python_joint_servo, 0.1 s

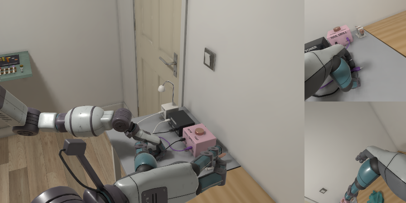R joints 33 68 3 121 -95 44 -101, 628 -307 612, 30 92 -26, 95 -31 2, 119, tips 21 -14 152, 30 130 154, 6 130 155. L joints 15 36 -8 101 32 -58 33, 643 359 -2, 6 -27 -96, -97 -23 1, 12, tips 24 -35 133, 26 -81 135, 9 -54 92. Torso joints 551. Base. Camera 540 -753 994, 8 85 -51, 99 -10 -1
right.servo_j([0.574, 1.186, 0.055, 2.119, -1.655, 0.769, -1.760])
right.gripper.move(0.119)
right.move_thumb(0.021, -0.014, 0.152)
right.move_index(0.030, 0.130, 0.154)
right.move_middle(0.006, 0.130, 0.155)
left.servo_j([0.254, 0.634, -0.144, 1.761, 0.560, -1.015, 0.573])
left.gripper.move(0.012)
left.move_thumb(0.024, -0.035, 0.133)
left.move_index(0.026, -0.081, 0.135)
left.move_middle(0.009, -0.054, 0.092)
torso.move(0.551)
base.move(0.000, 0.000, 0.000)

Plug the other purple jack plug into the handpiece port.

right.servo_j([0.578, 1.186, 0.053, 2.118, -1.656, 0.769, -1.759])
left.servo_j([0.255, 0.633, -0.145, 1.757, 0.560, -1.012, 0.572])
left.gripper.move(0.011)
left.move_thumb(0.024, -0.036, 0.134)
left.move_index(0.026, -0.080, 0.136)
